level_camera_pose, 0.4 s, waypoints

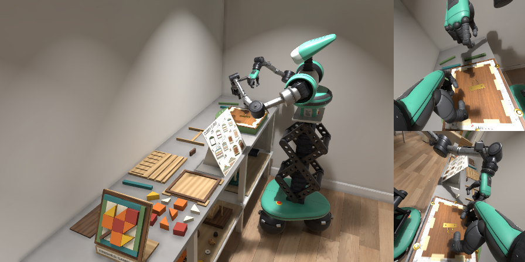R 450 806 2448, 13 99 -8, -67 3 -74, 21, tips 17 22 107, 17 72 108, 6 43 75, -10 40 66, -21 39 59. L 324 853 2341, 21 98 -4, -8 -3 -100, 20, tips 17 -22 106, 17 -72 108, 6 -44 74, -10 -40 66, -21 -39 60. Base. Camera 1089, 0 43 90, 100 0 0
R613701862513599492433503426021t500500500i500500500m500500500r500500500l500500500 L581713835521598496492497400020t500500500i500500500m500500500r500500500l500500500 B500500500

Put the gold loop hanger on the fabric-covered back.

R626664871502600498413501451021t500499500m500500499 L595744853528596491467500406020i500500499r499500500l500501499
